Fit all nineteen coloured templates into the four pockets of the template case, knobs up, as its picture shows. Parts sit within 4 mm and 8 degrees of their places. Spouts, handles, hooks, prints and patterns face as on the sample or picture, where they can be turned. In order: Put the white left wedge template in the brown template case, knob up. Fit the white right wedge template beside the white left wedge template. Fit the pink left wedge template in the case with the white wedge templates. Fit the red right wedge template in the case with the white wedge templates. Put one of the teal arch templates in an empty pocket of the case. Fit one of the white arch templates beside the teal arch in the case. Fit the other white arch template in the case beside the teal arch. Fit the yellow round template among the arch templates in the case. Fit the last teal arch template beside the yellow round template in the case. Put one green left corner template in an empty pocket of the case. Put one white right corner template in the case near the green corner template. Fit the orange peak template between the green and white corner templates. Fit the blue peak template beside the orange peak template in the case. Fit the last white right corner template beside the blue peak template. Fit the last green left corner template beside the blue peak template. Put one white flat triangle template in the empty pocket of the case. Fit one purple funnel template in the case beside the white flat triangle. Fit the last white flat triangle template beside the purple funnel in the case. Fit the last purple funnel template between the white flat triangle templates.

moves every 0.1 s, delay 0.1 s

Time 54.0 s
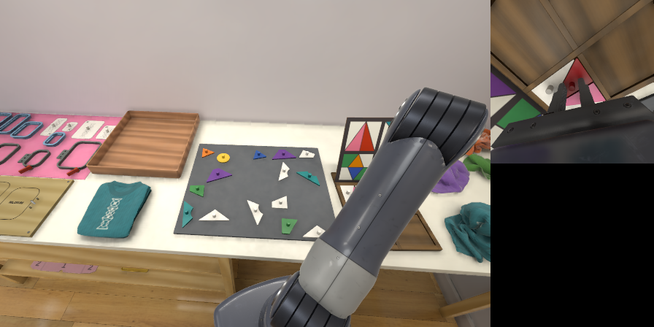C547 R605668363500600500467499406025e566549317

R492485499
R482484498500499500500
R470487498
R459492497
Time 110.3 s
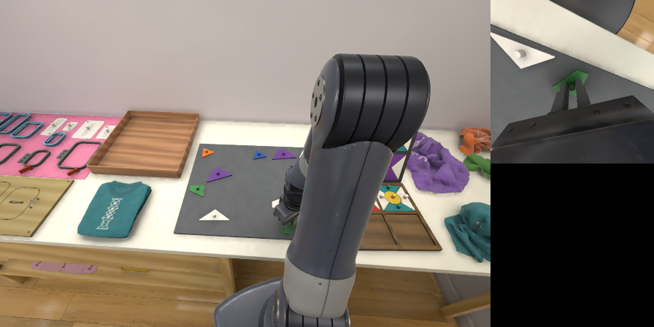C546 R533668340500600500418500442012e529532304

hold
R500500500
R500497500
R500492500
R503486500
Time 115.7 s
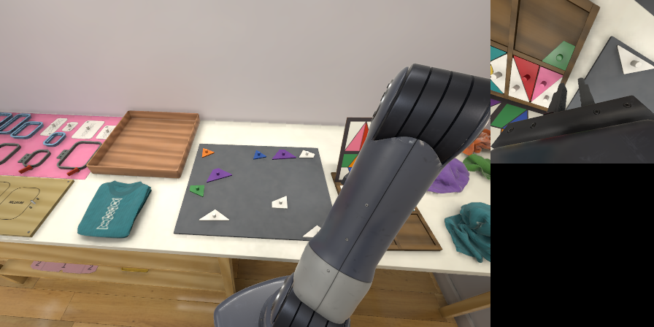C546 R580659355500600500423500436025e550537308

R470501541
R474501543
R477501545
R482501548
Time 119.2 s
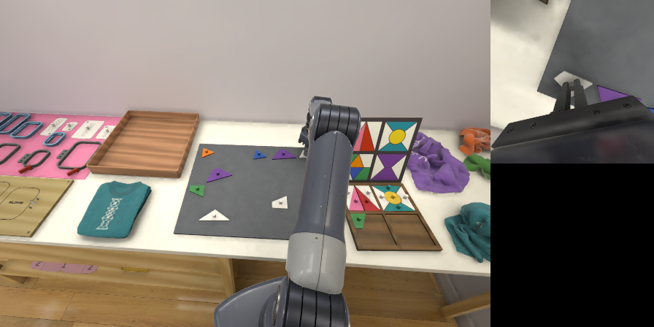C547 R564668423500600500425500434010e545574348

R499486496
R498480491500502500500
R496480482500506500500
R493483469500510500500
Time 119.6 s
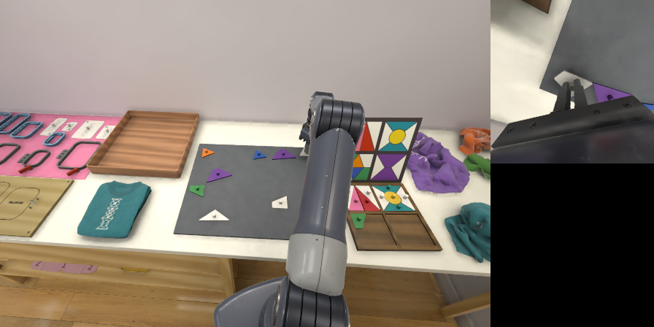C547 R563661420500600500423500436010e545570346

R493489458500512500500
R495495450500515500500
R499499446500516500500
R504499446499516501500
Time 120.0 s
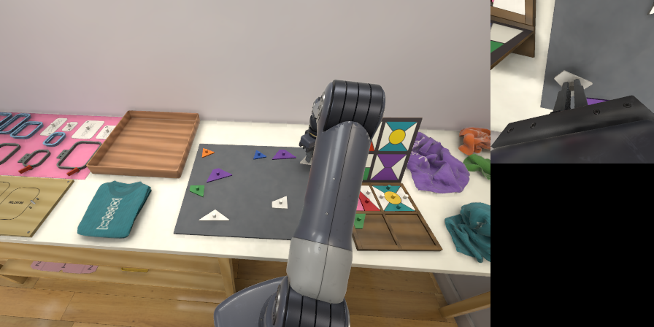C547 R561658402500600500412500453010e543554334

R511499447499516501500
R517500450500516500500
R524500452500516500500
R530499454499517500500
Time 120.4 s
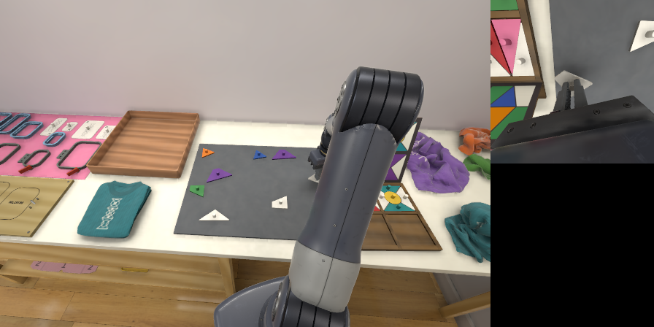C547 R568658376500600501402500480010e545542318

R534499457499517500500
R538500461499516500500
R541500465499515499500
R544499467500516499500
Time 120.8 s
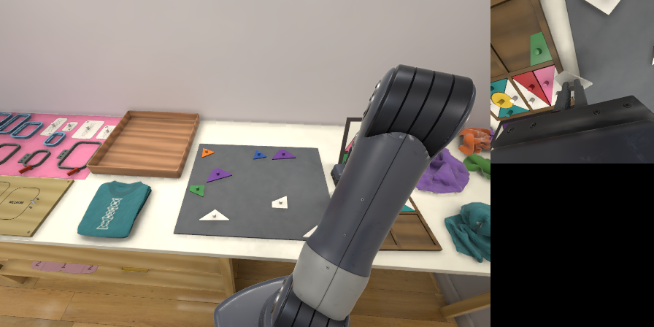C547 R582658361499600500400499502010e550539311

R543499470500516500500
R544500472500516500500
R539502477499514499500
R531505483499510499500
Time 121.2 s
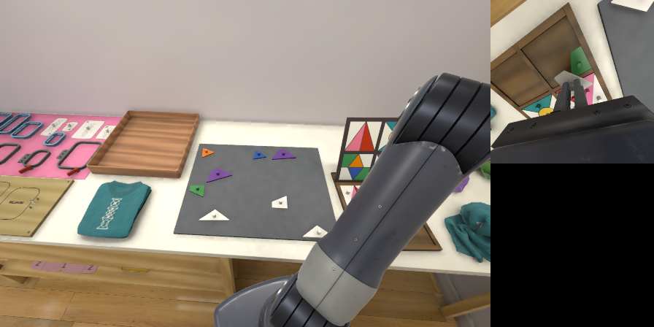C546 R602658348499600500403499526010e559539305

R520509490500507500500
R510512496
R503513498500501499500
R500510499
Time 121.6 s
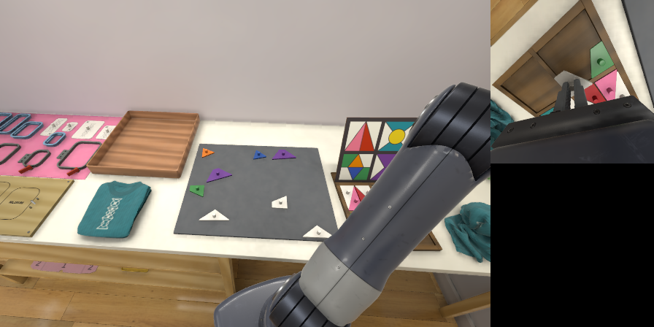C546 R609663344500600500406500535010e566543305

R499506500500500500500
R499503500
hold
hold
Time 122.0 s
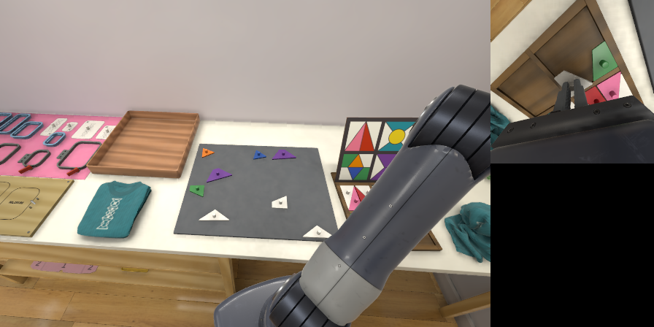C546 R609665344500600500406500535010e567544306

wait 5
R499500500
R499502501
R500503501
R500504500
R500504500
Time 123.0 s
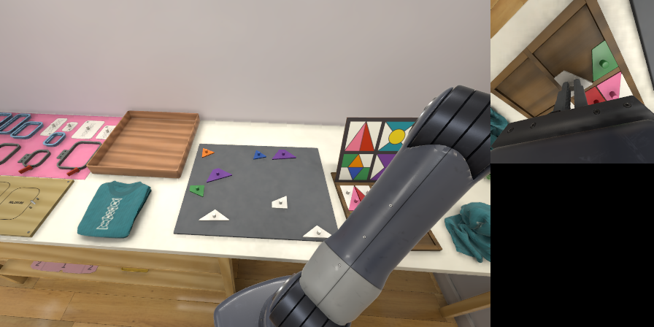C546 R609666345500600500406500534010e567544307

R501503501
R501502501
R500502500
R500501500
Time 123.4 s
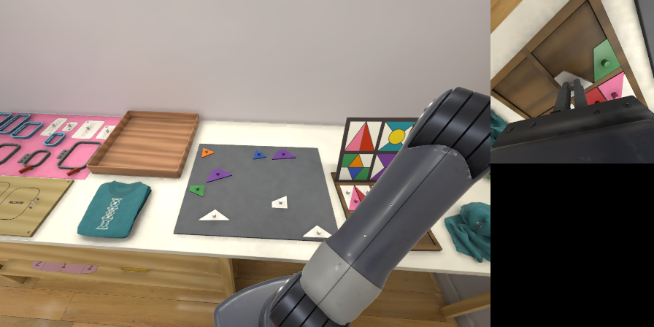C546 R610668345500600500406500535010e568545308

hold
hold
R500499500500500500515
hold
hold
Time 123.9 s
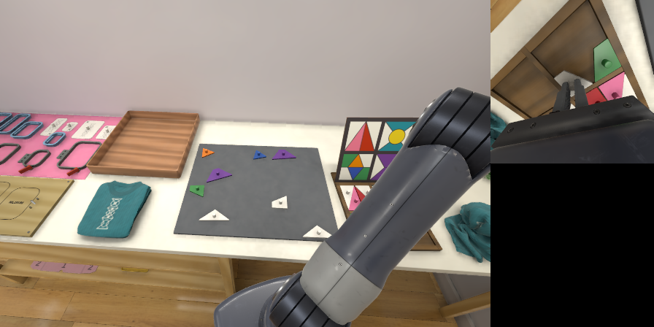C546 R610668345500600500406500535016e568545308

R499500500
R499498500
R499493500
R497488501
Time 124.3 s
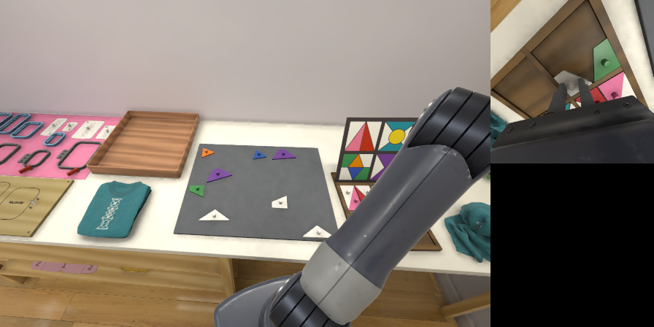C547 R610667345500600500406500535025e568545308

R493484503
R484484508500499500500
R472487514501497500500
R462492519501497499500
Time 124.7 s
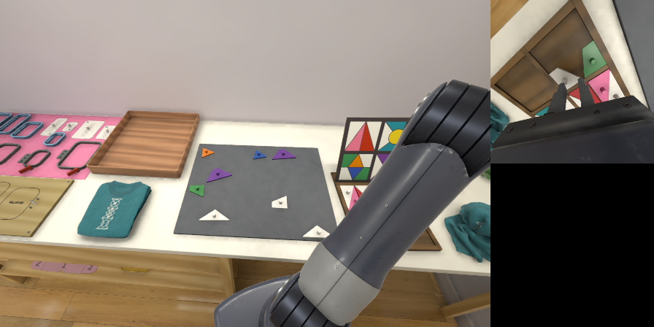C546 R604661348500600500406500533025e563542306

R457496523501497499500
R455499525502496500500
R452500525502496501500
R453500524501497500500
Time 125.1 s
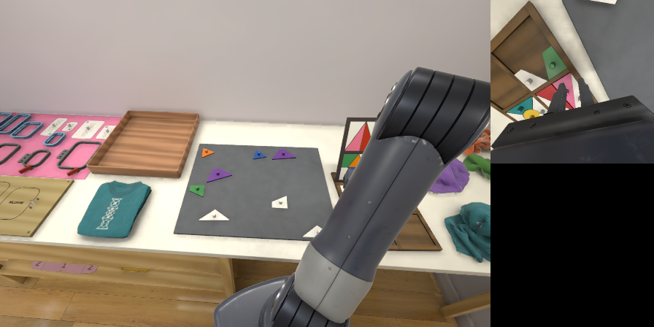C547 R585659358501600502404500528025e554539309

R453500524501497500500
R453500525502496500500
R453500525502496500500
R454501524502497501500
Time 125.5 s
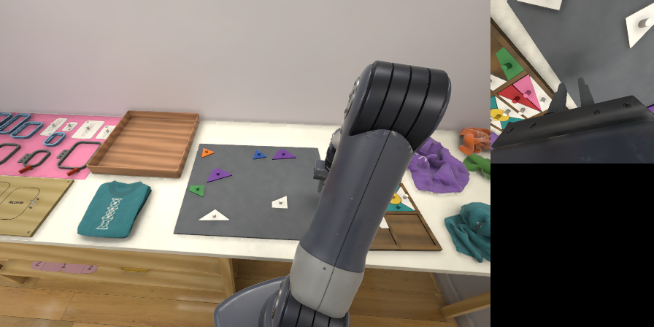C547 R565659369502600504403501523025e544538313

R452501525501497501500
R453500524501496500500
R453500524502496500500
R453500524502496501500
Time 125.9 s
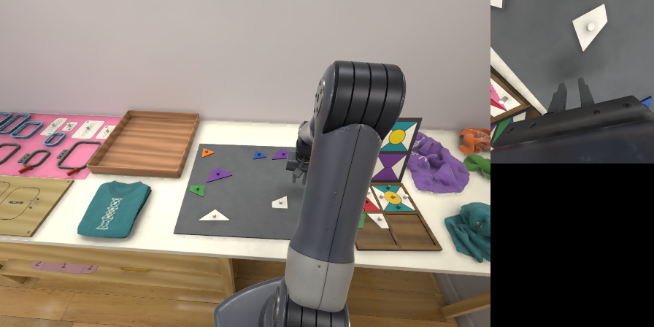C547 R544660380502600505402501518025e535540318

R453500525502497501500
R454501524501497500500
R454501524501496500500
R453500524502496501500
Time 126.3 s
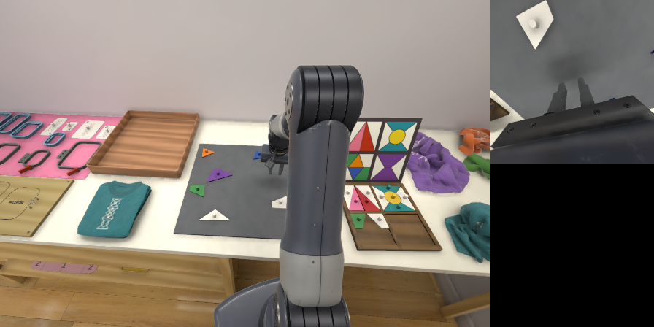C547 R523660391502600507401501513025e526543324

R453500524502497501500
R454500524502497500500
R454500524501496500500
R454500524501496501500
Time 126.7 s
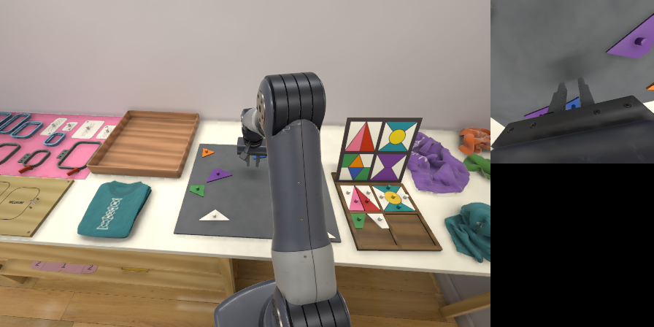C547 R502661401501600509400500507025e516549330

R454500524502497501500
R453500524502497500500
R454500524502496500500
R454500524502496501500
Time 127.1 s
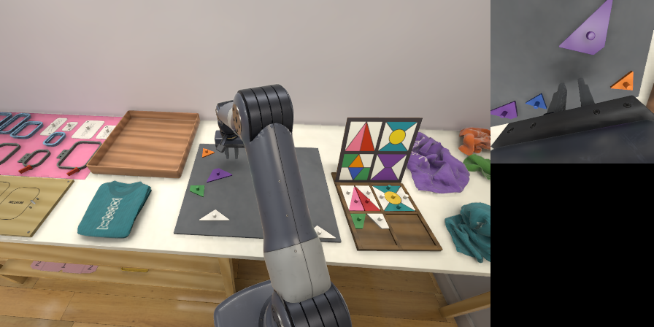C547 R479661414501599511400500501025e503560338

R454500524501497501500
R458500522501497500500
R463500519502497500500
R472499514502498501500
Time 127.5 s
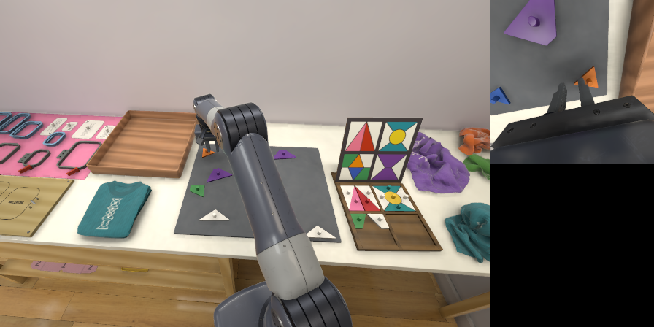C547 R462661423500599512400500497025e495571342

R484499508501498501500
R493499504
R498499501
hold
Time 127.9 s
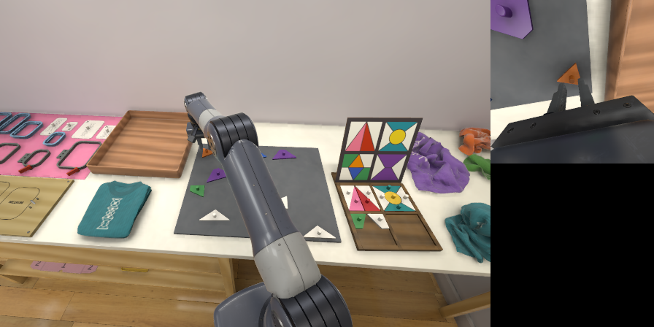C547 R455662426499599514400500495025e491579345

hold
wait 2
R501503499
R501509499
R501512499
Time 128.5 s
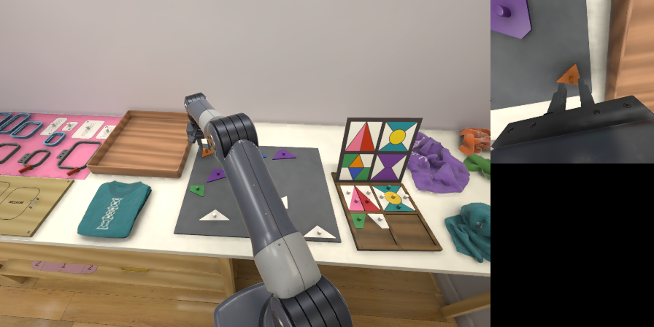C547 R455663426499599514400500495025e491579345

R501512499
R501509499
hold
hold
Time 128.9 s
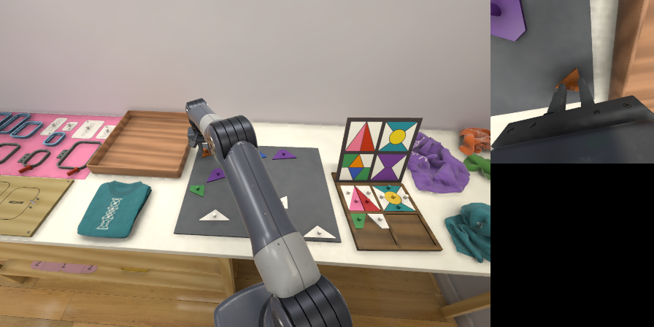C547 R455667426499599514400500495025e490581346

hold
R501499500500500500475
hold
hold
hold
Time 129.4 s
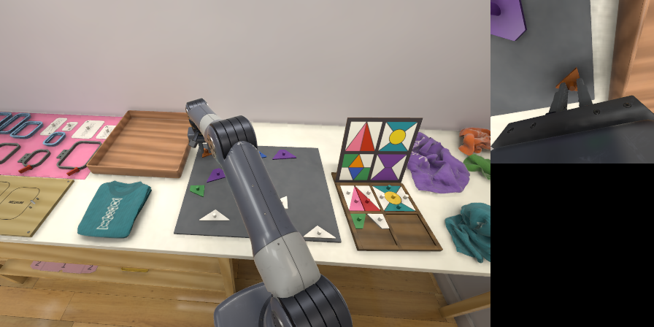C547 R455667426499599514400500495016e490581346

hold
hold
R501496499
R501491499
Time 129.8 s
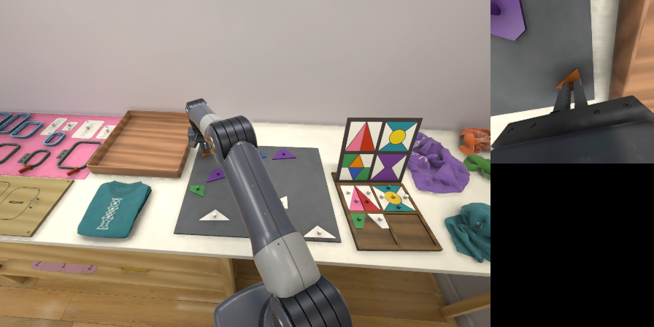C547 R455667426499599514400500495010e490581346

R503485498
R507480495500498500500
R517480490500495500500
R528483484500492500500
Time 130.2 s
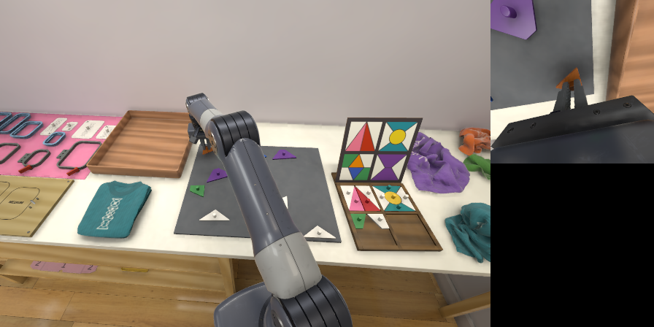C547 R459660424499599514400500491010e493573343

R537489479500490500500
R542495475500488500500
R545499473499487500500
R547499472499486499500
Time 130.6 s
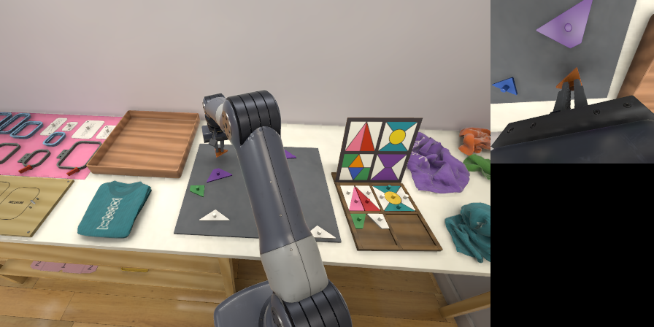C547 R474657415496599514403499476010e501561338

R546499473500487499500
R546499473500487500500
R547500473500486500500
R546500473500486499500
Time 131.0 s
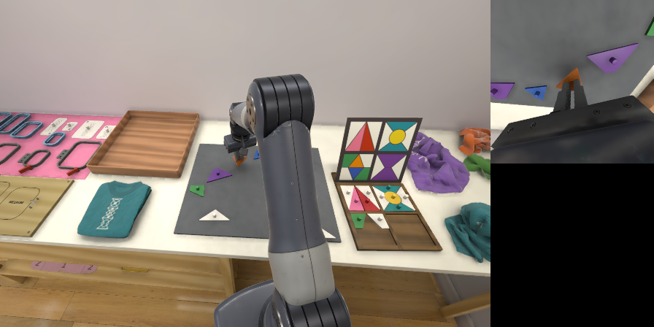C547 R494657404493599513410499456010e512550330

R545499473499487499500
R545499473499487500500
R546499473500486500500
R546499473500486499500
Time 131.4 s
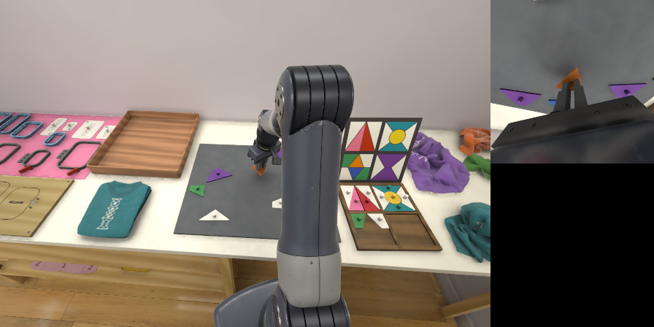C547 R514657392491599511421499439010e522543323

R546500472500486499500
R545500474500487499500
R546499474500487499500
R546499473499486500500
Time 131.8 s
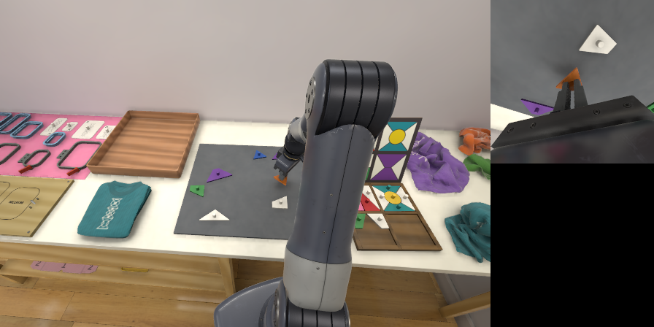C547 R534657380489599509435500424010e531539317

R545500473499486500500
R546500472500486499500
R545500473500487499500
R546500473500486499500
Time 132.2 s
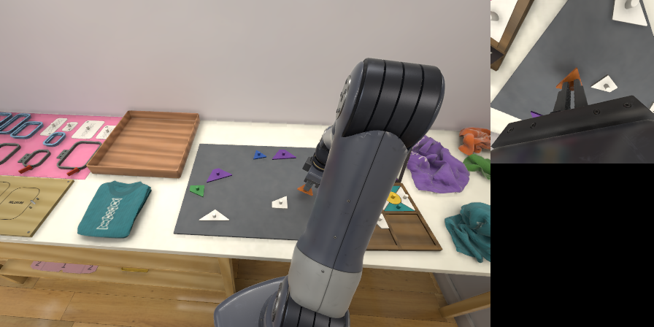C547 R554657368487599507453500412010e540537311

R546500473499486499500
R545500473499486499500
R546500473500486499500
R545499473500487500500
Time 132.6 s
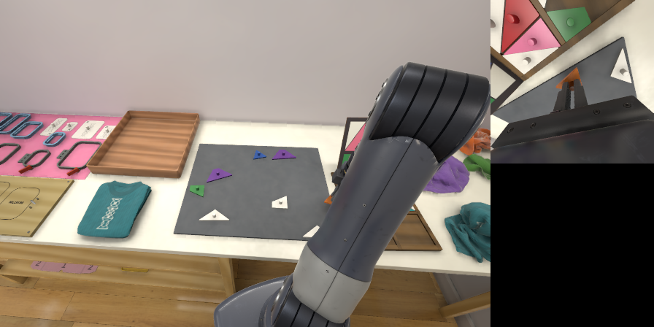C547 R574657357486599504472500404010e549537307

R545499474499487500500
R545500474499487499500
R539502477500488499500
R530505482500491499500
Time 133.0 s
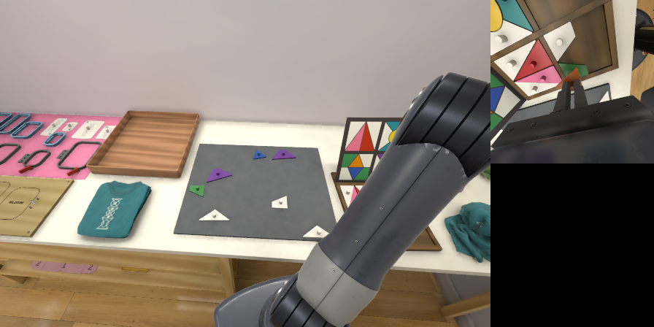C546 R594657345486599501491500400010e559538303

R518510489499494499500
R509514495
R503514498500499500500
R500511499
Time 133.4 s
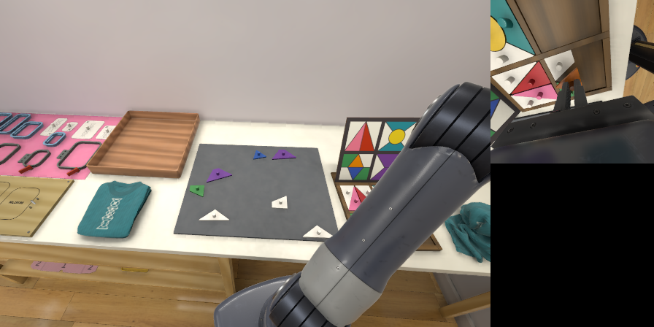C546 R601662341486599499499499400010e565541304

R499506500
R499503500
hold
hold
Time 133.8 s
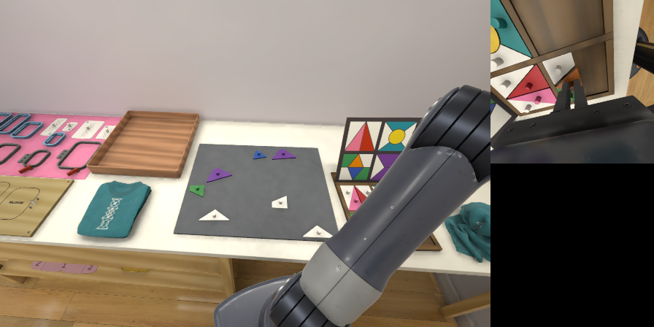C546 R601665341486599500499500400010e567543305

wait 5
R500500500
R500501501500499500500
R499503501
R499504500
R499504500
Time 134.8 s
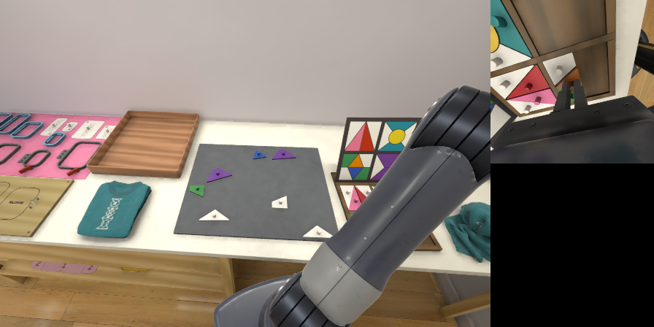C546 R601666342486599500500500400010e567543305

R499503501
R499502501
R500501500
R500501500
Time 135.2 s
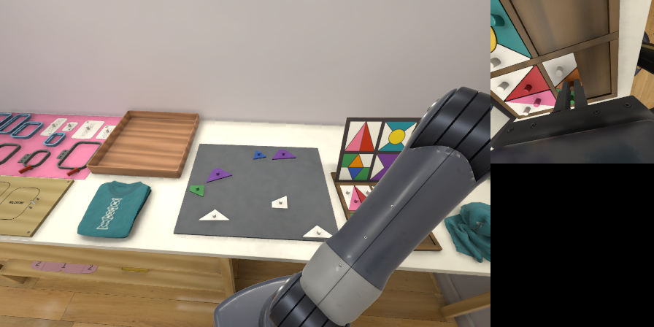C546 R601667342486599500500500400010e568544306

hold
hold
R500500500500500500515
hold
hold
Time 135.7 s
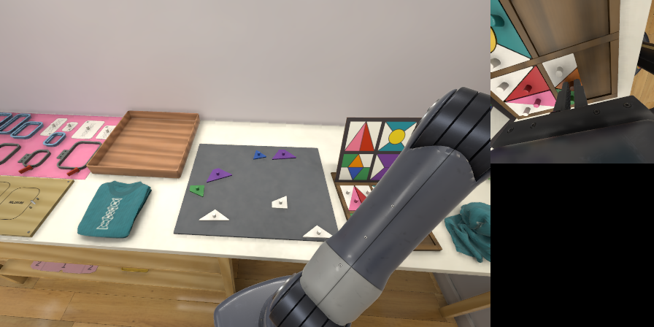C546 R601667342485599499500499400010e568544307

hold
hold
hold
R499497499
R499494499
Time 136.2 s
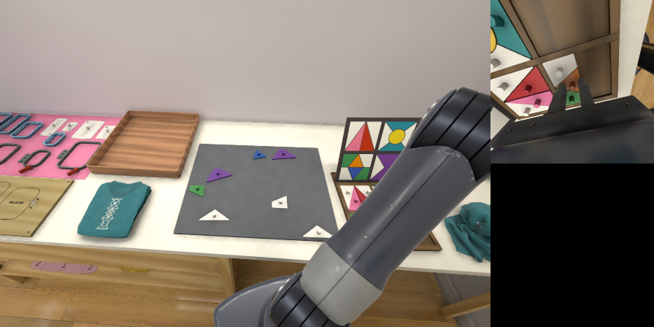C546 R601667342486599499500499400025e568545306

R497489502
R494485506501500499500
R486485512
R476487521500499499500
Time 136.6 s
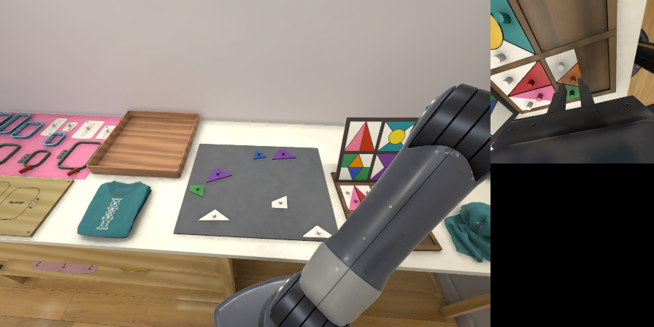C546 R600663343486599500500500400025e565542305

R468492529
R462497534500499498500
R459499536500499498500
R459500536500499499500
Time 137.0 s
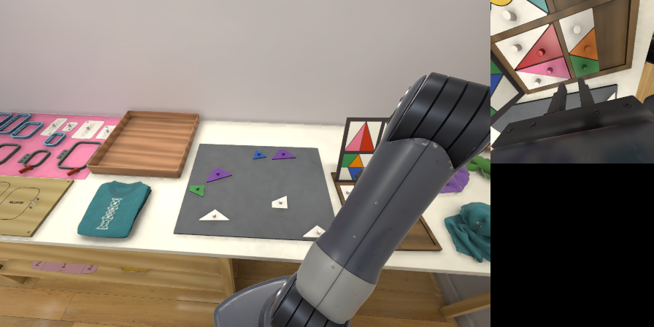C547 R584659357489599499502499400025e555540311

R459500537501498499500
R459501537501498498500
R459501537
R459501536500499499500
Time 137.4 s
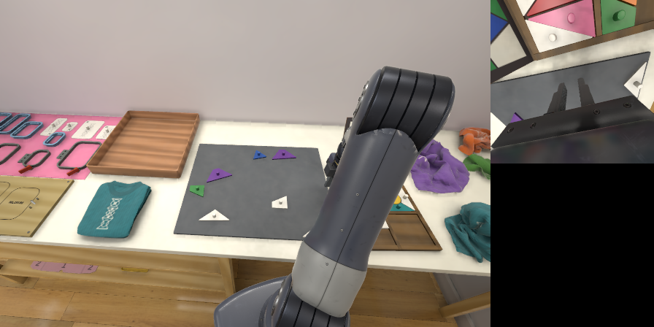C547 R566660373492600499504499400025e546542319

R459500536501499499500
R460501536501499498500
R460501536500498498500
R460501536
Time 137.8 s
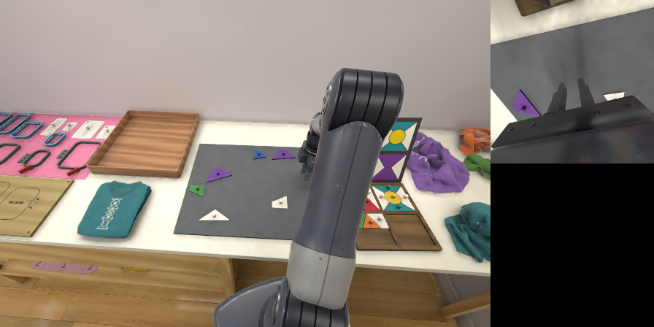C547 R550660388495600499505500400025e539546326

R460501536501499499500
R459501536501499498500
R460500535501499499500
R459500537501498499500
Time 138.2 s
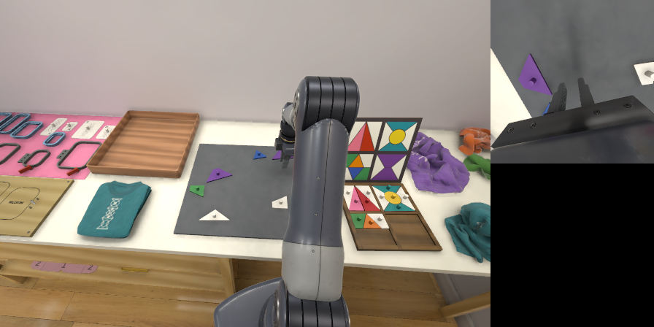C547 R533661403497600499508499400025e530553335

R463501534
R468501528501499499500
R476500521
R486500512
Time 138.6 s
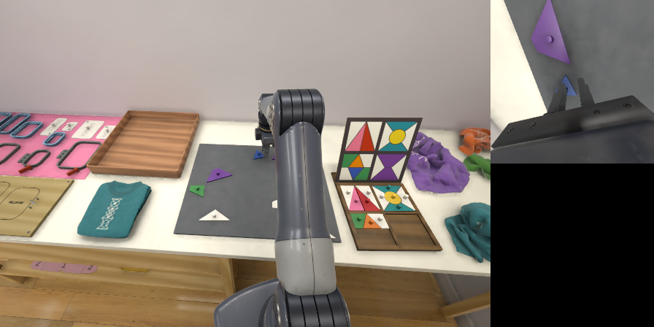C547 R516662418499600499510500400025e522563344

R493500506500500500500
hold
hold
hold
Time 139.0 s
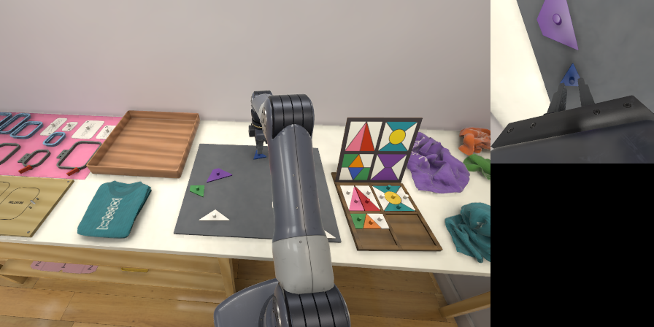C547 R512662422500600499510499400025e519567346

hold
hold
R500502500
R501509500
R501513500
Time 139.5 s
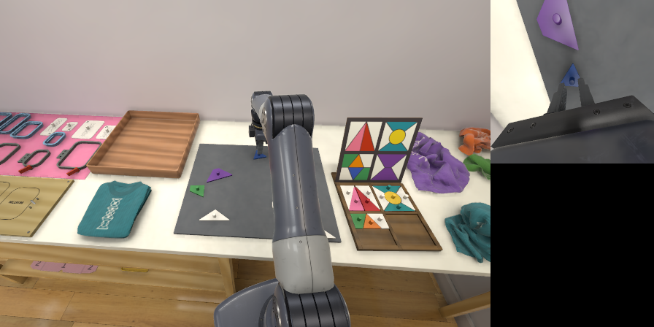C547 R512663422500600500510500400025e519567346

R501513499
R500508499
R500503499
hold
